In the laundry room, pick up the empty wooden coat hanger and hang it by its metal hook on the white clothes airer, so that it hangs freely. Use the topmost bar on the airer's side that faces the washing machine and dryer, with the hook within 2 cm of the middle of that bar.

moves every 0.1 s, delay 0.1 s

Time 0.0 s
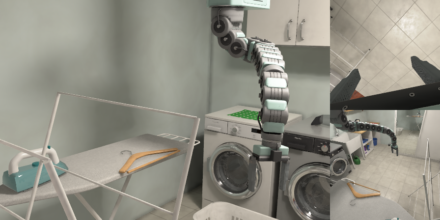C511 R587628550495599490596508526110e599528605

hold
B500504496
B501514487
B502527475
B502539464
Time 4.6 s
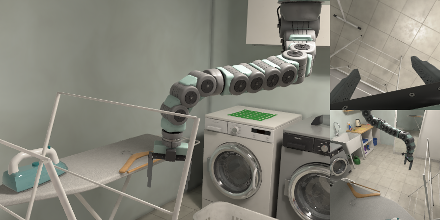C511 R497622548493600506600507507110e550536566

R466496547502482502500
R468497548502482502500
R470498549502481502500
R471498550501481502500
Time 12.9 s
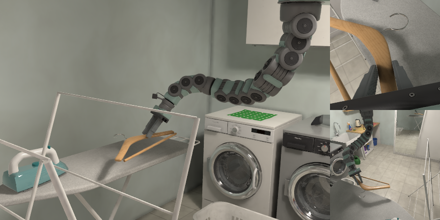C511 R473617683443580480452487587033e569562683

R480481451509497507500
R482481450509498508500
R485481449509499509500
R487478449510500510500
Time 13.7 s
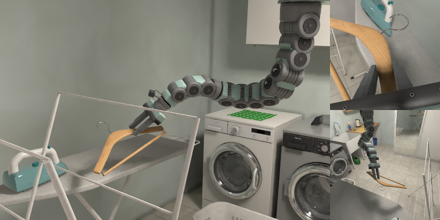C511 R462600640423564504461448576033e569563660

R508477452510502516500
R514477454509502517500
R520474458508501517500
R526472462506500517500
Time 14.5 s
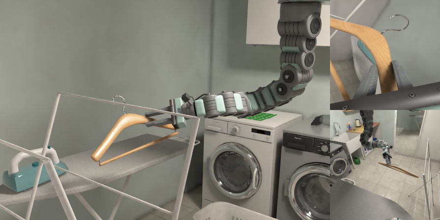C511 R483577607403520515494423564033e584573642

R527476472504499512500
R517481470505499511500
R507486464507499511500e494509471
R499491458508500510500e492513462
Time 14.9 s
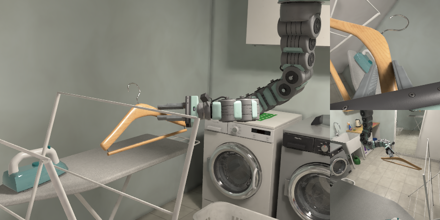C511 R492569594401502514506419558033e585576634

R494495452509500510500
R490496450509500510500
R489496449509500510500
R489496449508500509500
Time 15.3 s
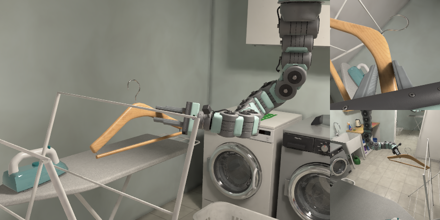C511 R488566573402484514520414547033e580580614

R490498455508499508500
R492499463507499507500
R494500473506500505500
R495500481504500503500
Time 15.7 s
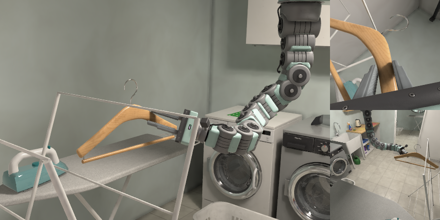C511 R485565557405472511530413538033e581582597

R496501490
R498502498
hold
R499500501
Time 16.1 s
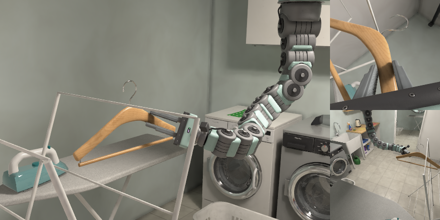C511 R484565554405471510531412537033e581582594

hold
R499500500
R497500498
R495501494501500501500
R492502489
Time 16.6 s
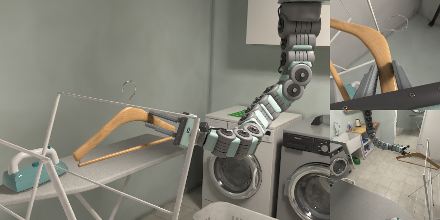C511 R483565554405471510531412536033e581582593

R490503485501499500500
R488504482
R486509483500499500500
R487512483500499500500
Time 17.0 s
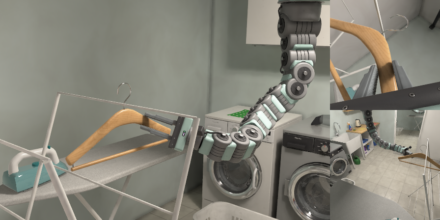C511 R478567547405469509532412535033e583581581

R489516487
R493519490
R496520493
R497516496500500499500
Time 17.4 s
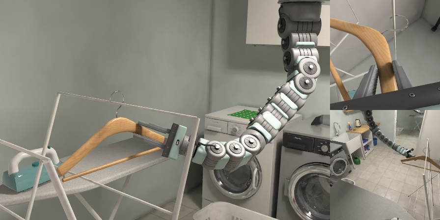C511 R474574542405469508532412535033e585579568

R499512498
R500509499
R500506500
hold
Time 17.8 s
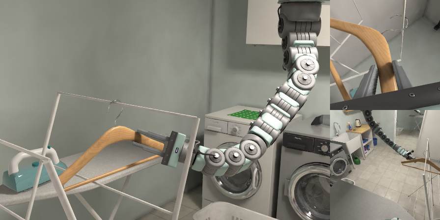C511 R474579541405470508531412535033e585580566

hold
hold
R500501501500500500527
hold
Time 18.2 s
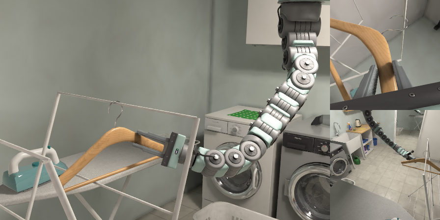C511 R474579541405470508531412535033e585580566

hold
hold
hold
hold
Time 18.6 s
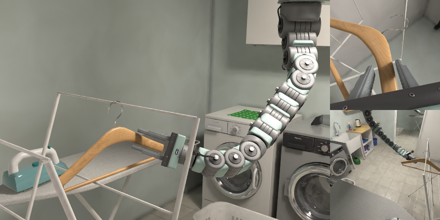C511 R474579541405470508531412535055e585581566

hold
hold
R502500500500500500503
R505501500
R510503499500500500510
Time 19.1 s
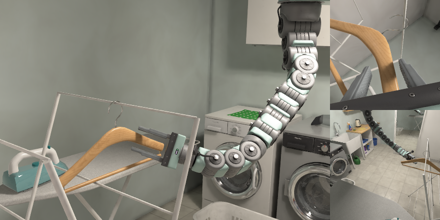C511 R474579541405470508531412535060e586581567

R517505498
R527505497500500500511e516511513
R536505497e518514520
R542505497500500501511
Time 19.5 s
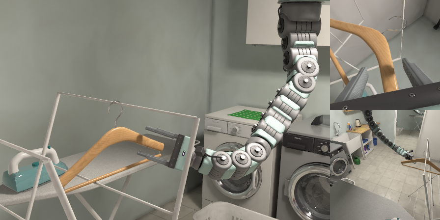C511 R483581540405471508530411535081e592586573

R547504497500500501500
R546503497
R541502498
R532501498
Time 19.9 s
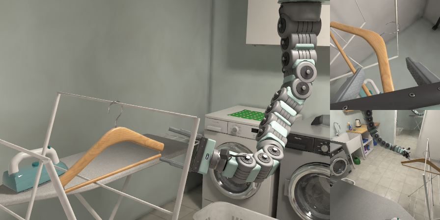C511 R502583539404472507529411535090e599592582

R522499498
R513499499
hold
hold
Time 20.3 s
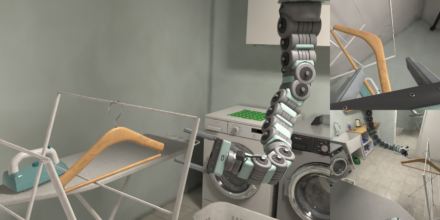C511 R511584538405471508530411535090e602594582

hold
hold
hold
R501500498
hold
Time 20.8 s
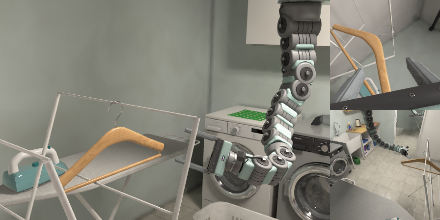C511 R511584538405470508531412535090e602594582

hold
hold
hold
hold
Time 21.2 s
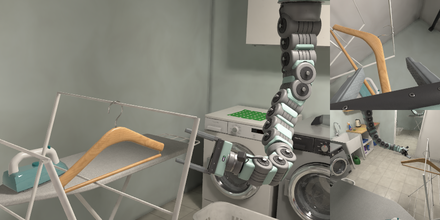C511 R511584538405470508531412535090e603594581

hold
hold
hold
hold
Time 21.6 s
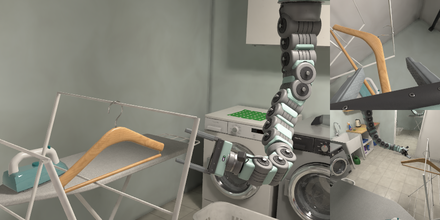C511 R511584538405470508531412535090e603594582

hold
